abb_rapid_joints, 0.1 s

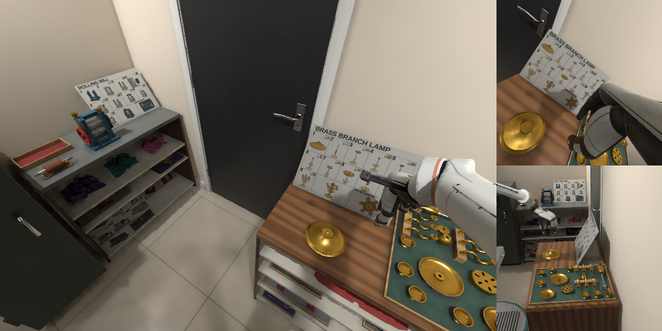R joints -8 -12 127 -19 34 7, 542 72 1020, 0 0 -100, 100 0 0, 23, tips 21 35 177, 22 97 178, 9 62 106, -14 57 94, -30 55 85. Torso joints 472. Base. Camera 12 201 1546, 63 40 -66, 53 -85 0
MoveAbsJ [-8.2,-12.3,126.8,-18.8,33.8,6.7], vmax, fine, tool0;
g_MoveTo 23.1;
Set_thumb [21.5,35.2,176.6];
Set_index [21.5,97.5,178.0];
Set_middle [8.9,61.8,105.5];
Set_ring [-13.9,57.0,93.8];
Set_little [-30.0,55.4,84.9];
Set_torso [471.9];
Set_base [0.0,0.0,0.0];

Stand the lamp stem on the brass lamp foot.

MoveAbsJ [-8.2,-12.6,126.5,-18.8,34.6,6.4], vmax, fine, tool0;
g_MoveTo 23.0;
Set_thumb [21.5,35.3,176.5];
Set_index [21.9,97.7,178.0];
Set_middle [8.7,61.8,105.9];
Set_ring [-14.7,57.0,93.8];
Set_little [-29.6,55.4,85.0];
Set_torso [447.7];
